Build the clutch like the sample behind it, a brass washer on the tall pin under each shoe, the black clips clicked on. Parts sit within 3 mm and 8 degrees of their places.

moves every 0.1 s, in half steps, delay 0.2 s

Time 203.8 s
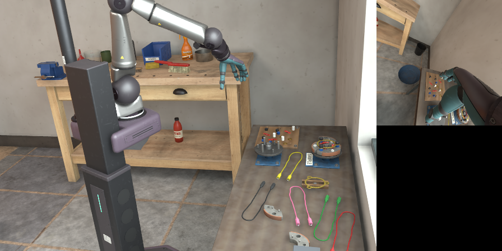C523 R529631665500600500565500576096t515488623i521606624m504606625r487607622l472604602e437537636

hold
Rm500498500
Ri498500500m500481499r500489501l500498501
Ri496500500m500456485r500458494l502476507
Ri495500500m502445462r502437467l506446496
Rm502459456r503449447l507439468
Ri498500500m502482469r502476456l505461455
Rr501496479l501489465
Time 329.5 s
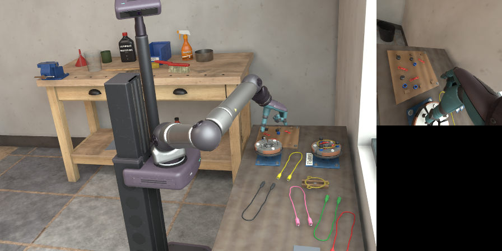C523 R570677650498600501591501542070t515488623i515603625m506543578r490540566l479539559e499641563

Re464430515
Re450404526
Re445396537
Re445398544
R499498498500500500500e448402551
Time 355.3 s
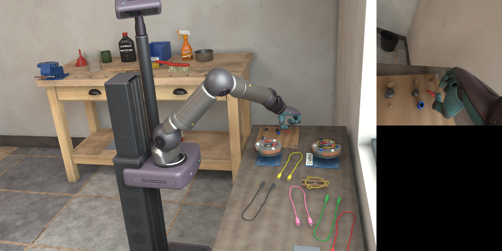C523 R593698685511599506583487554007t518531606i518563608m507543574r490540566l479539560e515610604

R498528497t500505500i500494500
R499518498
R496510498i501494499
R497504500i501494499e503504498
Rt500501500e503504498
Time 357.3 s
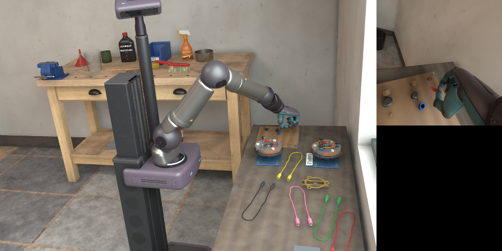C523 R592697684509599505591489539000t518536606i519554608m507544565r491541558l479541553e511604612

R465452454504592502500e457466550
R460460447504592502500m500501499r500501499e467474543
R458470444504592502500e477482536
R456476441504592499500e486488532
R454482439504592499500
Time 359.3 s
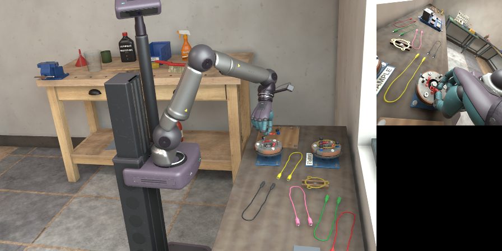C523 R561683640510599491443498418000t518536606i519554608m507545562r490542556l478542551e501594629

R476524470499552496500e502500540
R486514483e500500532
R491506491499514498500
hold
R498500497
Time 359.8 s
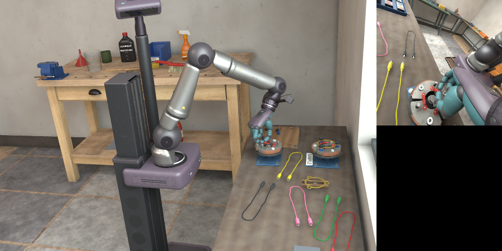C523 R555688632507599486413500451000t518536606i519554608m507545562r490542556l478542551e501594636

hold
hold
R497500500507500503500
R496502501515500507500
R494502499517500507500
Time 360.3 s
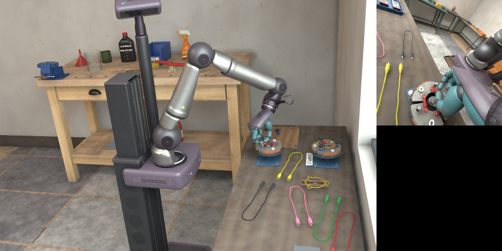C523 R555688632507599486412500453000t518536606i519554608m507545562r490542556l478542551e501594637

hold
hold
R496502501
R496504501500498500500
R496506501
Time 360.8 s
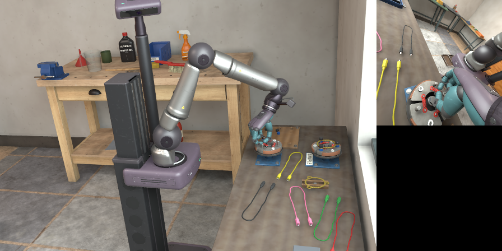C523 R554689632503600494412500453000t518536606i519554608m507545562r490542556l478542551e501594636

R497504500504500502500
R497502500511504505500
R498500497516504508500
R498500497519500509500t501506498i501493496r500501500
R498500497515498507500
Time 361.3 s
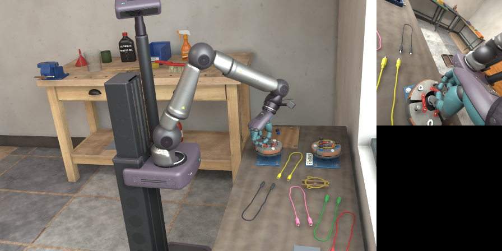C523 R554690633503600495412500453000t518536606i519554608m507545562r490542556l478542551e502594635

hold
R499498498
hold
hold
Rt501504498i501496498
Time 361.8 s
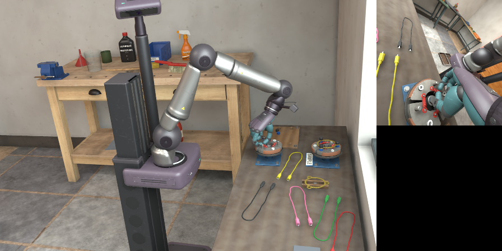C523 R554690633498600504412500453000t518535607i519554608m507545562r490543556l478542551e503595634

Rt500501500i500499500
Rt500498500i500502500
R497496500t500496500i499504500
R497486500t500493501i499508500m500500501r500500501l500500501
R500476503500498500500t500498500i500504500m500499504r500498502l500498502
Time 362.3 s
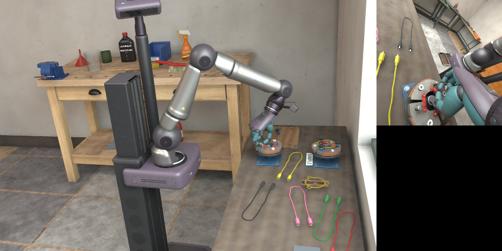C523 R554690633498600504412500453000t518535607i519554608m507545562r490543556l478542551e503595634

R508470521500484500500t500496500i499506500m500499505r500498504l501498503
R520470545500466500500t500499499i499504500m500500506r500500504l501498505
R529476572499444498500m499500506r500499504
R539484593498430497500m499500505r500500502
R544496604498420497500m500499504r500500502l500500502
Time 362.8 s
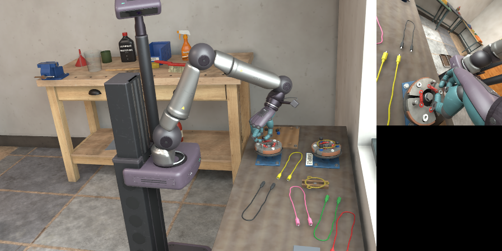C523 R555686634498600504414500449008t518530607i518562608m507544567r490541559l479540553e502594635

R545510608498416497500m500500502r500500502
R541534599498416497500m500500502l500500502e525518536
R533558585498418494500r500500502e526518530
R523572560499428496500r500500502l500500502
R512572538499440496500
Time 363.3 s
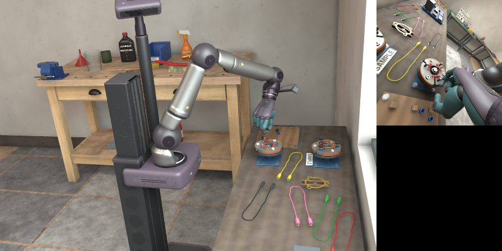C523 R563685653497600502449500414010t518529607i518564608m506544573r490541563l479539558e505597643

R506552518500460497500r500499501
hold
hold
R497502500
hold
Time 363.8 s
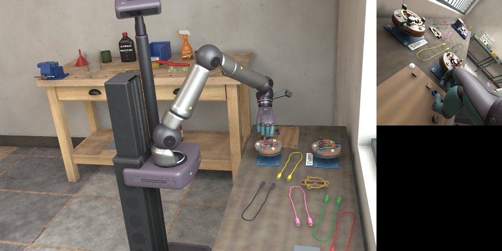C523 R567698663499600500489500401010t518529607i518564608m506544574r490541566l478539560e508599646

hold
R498514497
R497528495499502498500
R497534495
R498528497t500505500i501495500
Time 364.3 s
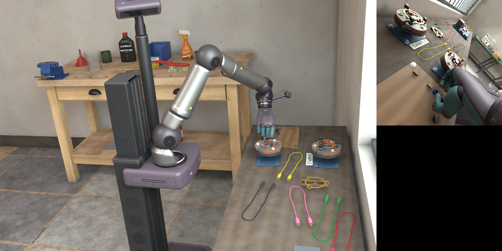C523 R567699663500600500491500400010t518529607i518564608m506544574r490540566l478539560e508599646

R497518500
R497510500i501495500
R497504500t500502500i501495500
Rt500498499i500499499
Rt500500498i500497498m500500498r500500498l501500498
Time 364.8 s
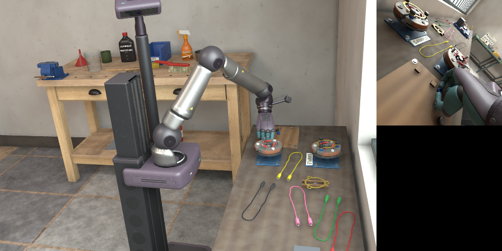C523 R567704663500600500490500400003t518534607i519560608m506544574r490540566l478539560e511601647

Ri500499498m500500497r500500497
Rt500503499i500498499m500500497l501500497
Ri500498500m500500497r500500497
R499496498m500500497r500500497l500500498
R499488498i500497499m500500497l500501498
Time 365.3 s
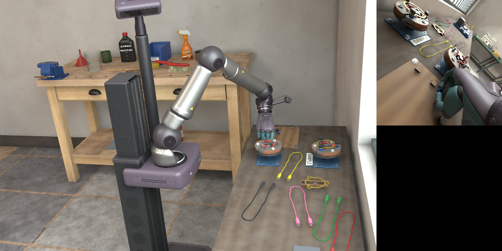C523 R567704663500600500490500400003t518533606i518559607m506544571r490540563l479539557e511601647

R499476498t501503499i501496498m500500497r500501498
R498452497l500501498
R499432491t500503499m500500498r499501498
R499412474
R501402453r499501499l500501499
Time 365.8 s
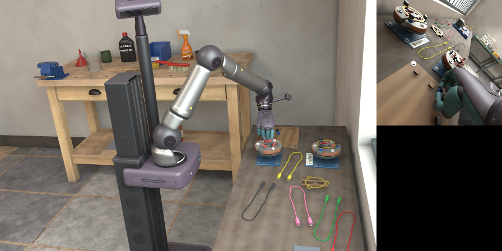C523 R567700663500600500490500400002t518534606i519558608m506544567r491541560l479540554e509600647

R503414424r500501499e448468461
R505434401e453474458
R507462382e462480456
R508486377
R506506391
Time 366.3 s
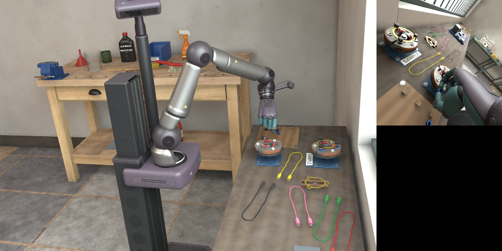C523 R568684650500600500490500400002t518534606i519558608m506544566r490542558l478541553e500593641

R505516413
R501516443
hold
hold
hold
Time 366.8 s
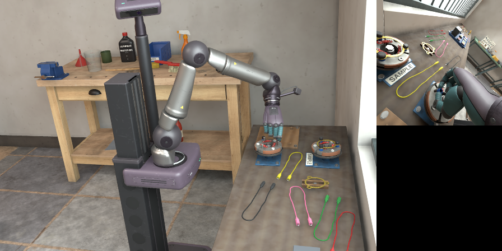C523 R570685633500600500490500400002t518534606i519558608m506544566r490542558l478541553e496592635

hold
hold
R499500498
R500502497
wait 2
R498502497
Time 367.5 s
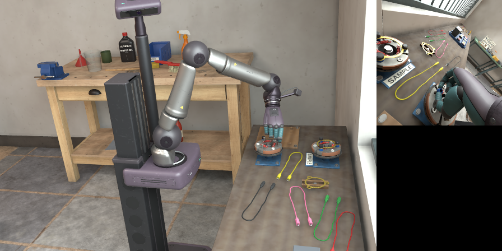C523 R570686631500600500490500400002t518534606i519558608m506544566r490542558l478541553e496592635

R495504496
R495508496
R496510498
R497518500
R497524500t500502499i500497499
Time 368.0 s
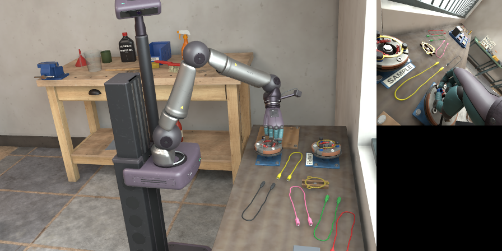C523 R570687631500600500490500400002t518534606i519558608m506544566r490542558l478541553e497592635

R497522500t500501500i500499500
Rt500499500i500501500
R496506498t500496501i500503500
Rt500495501i500504499
Rt500497500
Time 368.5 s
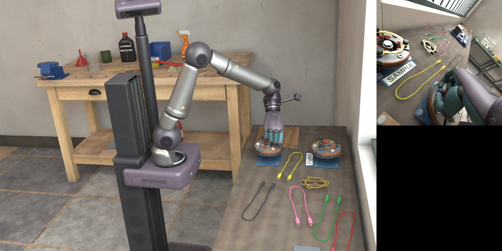C523 R570691631500600500490500400004t518533606i518559608m506544566r490542558l478541553e498593635

Rt500500499i499503500m500500503r500499503l500500502
Rm500500504r500498503
Rm500500505r500499505
R499496498m500500505r500499504l501498503
R499488498m500500502r500500502l501498503
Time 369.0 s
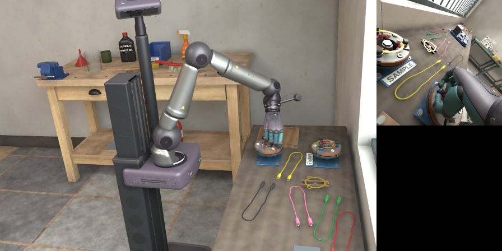C523 R570691631500600500490500400009t518530606i518564608m506544569r490540561l478541555e499593635

R498476501502496499500t500499500i500501500m500500502r500500502
R494460516500482500500l500500502
R488450535500464500500m500500502r500500502l500500502
R482452564500444500500
R476462588500430500500
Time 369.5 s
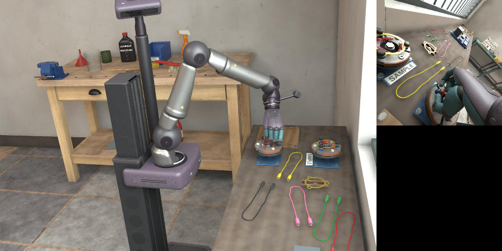C523 R570687632500600500495500400010t518529606i518565608m506544573r490540565l479539558e497592635

R471476604500422500500
R471490611500418500500
R469506612502416499500
R471524608502414499500
R473548597502414499500
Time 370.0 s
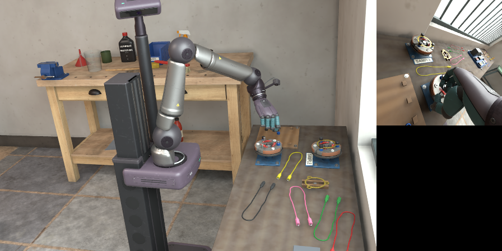C523 R565682650500600500543500410010t518529606i518565608m506544574r490540566l479539559e484587636

R478570579500416500500
R482580554500426500500
R489578533500440500500
R492556516503462500500
R495530506503480500500
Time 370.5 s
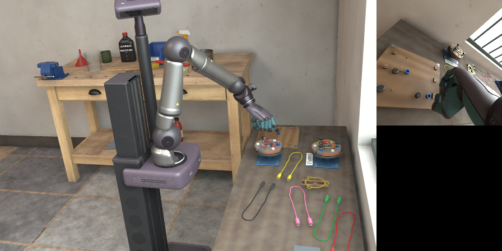C523 R561693667500600500584500446010t518529606i518565608m506544574r490540566l479539559e480586637

hold
hold
hold
hold
R498514497
R499530496499502498500
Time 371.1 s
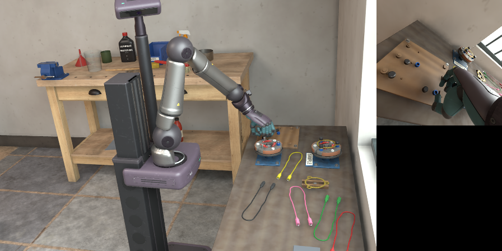C523 R560698669500600501591501458010t518529606i518565608m506544574r490540566l479539559e482587637

R499536496
R499530496t500505501i501495500
R498518497
R496510498t500504500i500495500
R497504500i500495500
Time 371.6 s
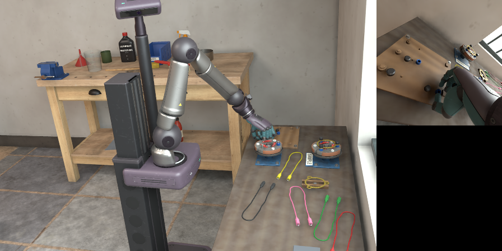C523 R561703668500600500590500457007t518531607i518563608m506544574r490540566l479539559e486588638

Rt500498499i500499499
Rt500499499i500498499m500500499r500500499
Rt501503498i501496498m500500497r500500497l500500497
R499500498t501505498i501495498l501500497
Rm500500497r500500497
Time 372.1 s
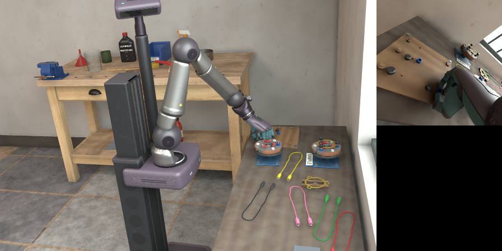C523 R561704668500600500590500457004t518532606i518559608m506544573r490540566l479539559e487588639

R499498498t500506498i501494498m500500497r500500497l501501498
R499488498m500500497l500500498
R499474498500498500500m500500497r500500497l500500498
R498448497500490500500i501494497m500500497r500500497l500500498
R496422491500478500500
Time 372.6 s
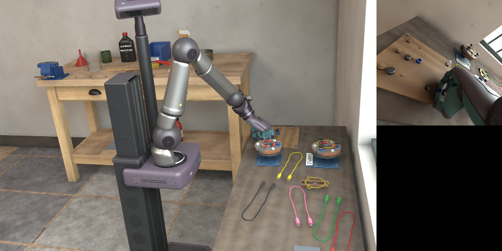C523 R561704668500600500590500457002t518534606i519558608m506544569r490540561l479540555e487588639

R493406473500466500500m500500497r500501497l500501498
R491398453500458500500
R490416434500456500500
R490444424500458500500m500501498r500501499l500501499
R491470415499462498500
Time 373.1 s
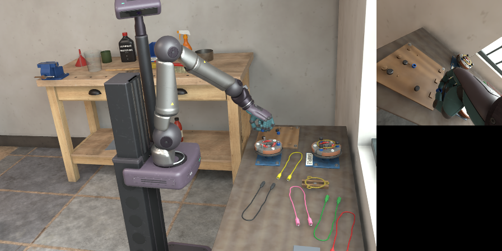C523 R560690665500600500596500471002t518534606i519558608m507544565r490541557l479541552e472585635

R492490413499464498500
R490506414499466498500r499502499
R492514427499472498500
R494512450
hold
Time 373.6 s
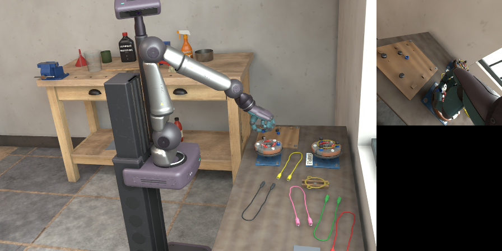C523 R558684648499600500600501499002t518534606i519558608m507545563r490542556l478542551e458584636

hold
hold
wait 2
R502500499502500499500
R503502498
hold
